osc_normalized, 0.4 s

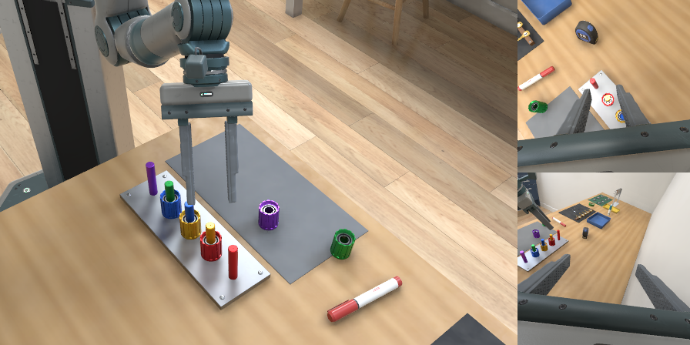R 587 67 341, 34 81 -47, 94 -33 12, 128. L 454 502 147, 51 15 -85, 27 -96 0, 49. Camera 1091 669 839, -71 -11 -70, -17 98 2

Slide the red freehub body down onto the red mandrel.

[0.002, -0.003, -0.001, 0.000, 0.000, 0.000, -1.00, 0.006, -0.005, -0.123, -0.029, 0.066, 0.106, 0.23]
